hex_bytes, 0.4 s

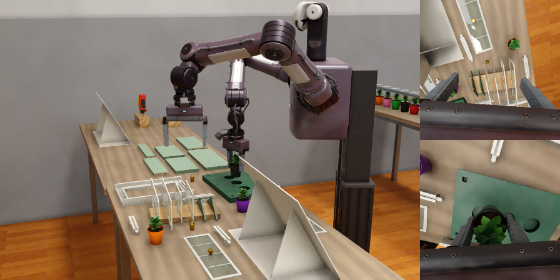R 101 615 1896, 0 100 0, -66 0 75, 54. L -81 401 1488, 0 100 0, -100 0 5, 110. Base. Camera 732, 0 26 97, 100 1 0

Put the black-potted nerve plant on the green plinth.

7F980380080080080086F7F17FF7FB800800800000A056D9622
